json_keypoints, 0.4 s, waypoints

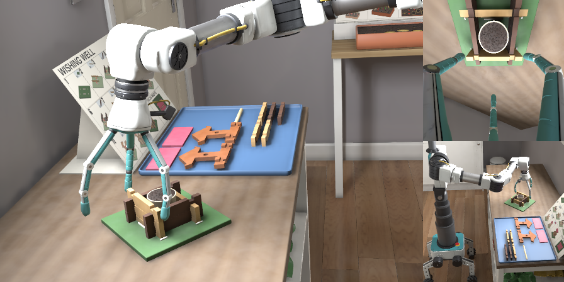R 697 39 875, 16 16 -97, -26 96 11, 150, tips 0 -82 199, 73 44 199, -66 38 201. Base. Camera 315 948 1383, 20 -90 -38, -98 -18 -10
{"arm": {"points": [677.6, 20.1, 992.3, 719.0, -42.6, 866.0, 674.9, 120.1, 884.6], "thumb": [0.0, -82.2, 199.5], "index": [72.8, 43.8, 199.4], "middle": [-66.1, 38.4, 201.3]}, "base": [0.0, 0.0, 0.000]}

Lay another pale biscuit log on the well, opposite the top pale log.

{"arm": {"points": [676.4, 17.2, 998.1, 718.2, -46.9, 871.7, 673.5, 118.7, 890.6], "index": [72.5, 42.1, 199.4], "middle": [-71.0, 40.8, 199.7]}, "base": [0.0, -0.5, 0.000]}
